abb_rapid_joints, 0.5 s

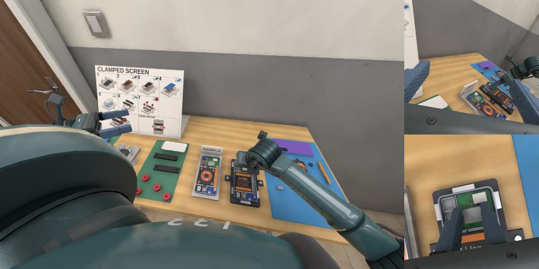R joints 53 7 -73 93 -147 85 51, 470 76 36, 39 18 -90, 41 -91 -1, 25. L joints -39 20 74 125 126 -73 132, 258 431 250, 87 -49 -7, -48 -86 17, 110. Torso joints 432. Base. Camera 98 45 513, 61 40 -68, 55 -84 0
T_ROB_R: MoveAbsJ [53.4,6.6,-72.6,92.6,-146.6,85.2,51.2], vmax, fine, tool0;
T_ROB_R: g_MoveTo 24.8;
T_ROB_L: MoveAbsJ [-39.0,20.3,73.5,124.7,126.1,-72.6,131.5], vmax, fine, tool0;
T_ROB_L: g_MoveTo 110.0;
Set_torso [432.0];
Set_base [0.0,0.0,0.0];

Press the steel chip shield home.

T_ROB_R: MoveAbsJ [58.9,-2.5,-68.4,72.9,-129.8,96.3,42.3], vmax, fine, tool0;
T_ROB_R: g_MoveTo 18.8;
Set_base [0.0,-0.1,0.0];
